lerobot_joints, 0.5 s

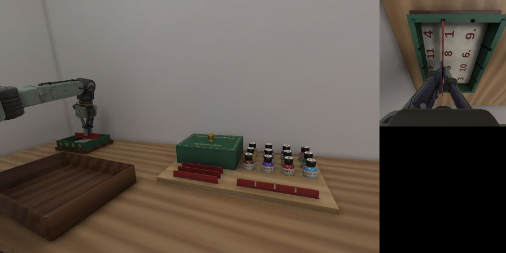R joints -43 99 91 43 -85 -95 97, 871 307 72, 2 21 -98, -100 9 0, 2. Torso joints 612. Base. Camera 143 -510 293, 92 31 -23, 31 -95 -6
{"j1.pos": -43.5, "j2.pos": 99.5, "j3.pos": 91.2, "j4.pos": 42.8, "j5.pos": -85.4, "j6.pos": -94.6, "j7.pos": 96.7, "grip.pos": 2, "t1.pos": 612.4, "forward.pos": 0.0, "left.pos": 0.0, "turn_left.pos": 0.0}

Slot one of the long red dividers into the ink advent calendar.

{"j1.pos": -44.0, "j2.pos": 98.3, "j3.pos": 91.2, "j4.pos": 43.8, "j5.pos": -84.8, "j6.pos": -93.8, "j7.pos": 96.1, "grip.pos": 0, "t1.pos": 612.4, "forward.pos": -0.1, "left.pos": -0.3, "turn_left.pos": 0.0}
